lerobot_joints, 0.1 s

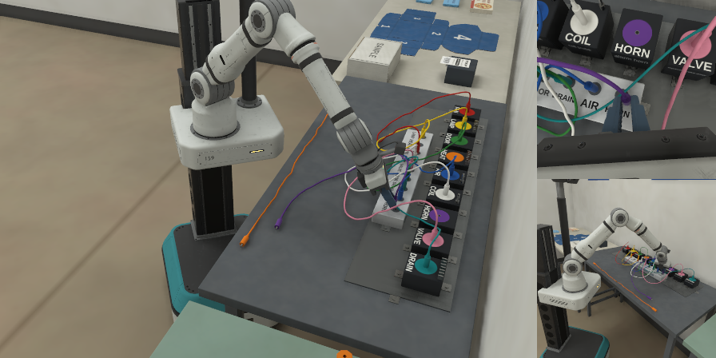R joints -26 38 93 42 33 -77, 616 366 80, 16 48 -86, 94 -33 -1, 12. Torso joints 479. Base. Camera 1651 -252 994, -78 21 -59, 26 96 0
{"j1.pos": -26.5, "j2.pos": 38.5, "j3.pos": 93.0, "j4.pos": 41.5, "j5.pos": 32.9, "j6.pos": -76.7, "grip.pos": 11, "t1.pos": 478.8, "forward.pos": 0.0, "left.pos": 0.0, "turn_left.pos": 0.0}

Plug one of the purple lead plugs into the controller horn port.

{"j1.pos": -28.8, "j2.pos": 40.8, "j3.pos": 85.7, "j4.pos": 22.1, "j5.pos": 40.1, "j6.pos": -57.3, "grip.pos": 0, "t1.pos": 478.8, "forward.pos": -0.1, "left.pos": 0.0, "turn_left.pos": 0.0}
